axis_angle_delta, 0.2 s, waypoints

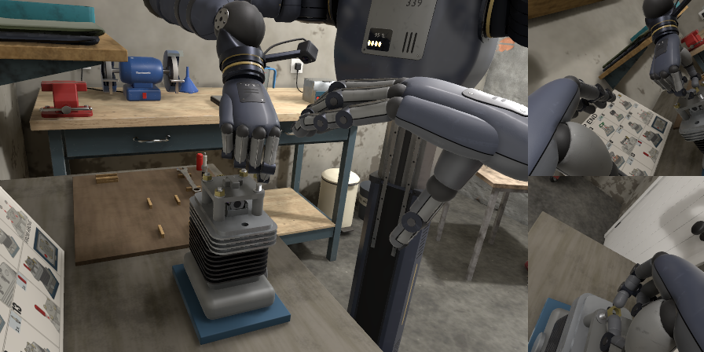R 495 0 1075, 0 -1 -100, 58 81 -1, 2, tips 18 34 107, 19 57 108, 7 44 64, -10 42 58, -21 41 53. L 594 197 1166, 3 -65 -76, -4 76 -65, 96, tips 15 12 123, 21 -106 124, 4 -107 125, -13 -107 121, -28 -103 103. Base. Camera 895 335 1286, -72 -58 -36, -65 76 7

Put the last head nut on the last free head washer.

right position: 0.0 0.0 -0.6; rotation: 0.08 0.03 1.00 0.2; gripper: 0.0; thumb: 0.0 0.3 -0.1; index: 0.1 -0.4 -0.2; middle: 0.0 0.0 0.0; ring: 0.0 0.0 0.0; little: 0.0 0.0 0.0
left position: 0.0 -0.1 0.0; thumb: 0.0 -0.1 0.1; index: 0.0 0.0 0.0; middle: 0.0 0.1 0.0; little: 0.0 -0.2 0.0
base: 0.0 0.0 0.0
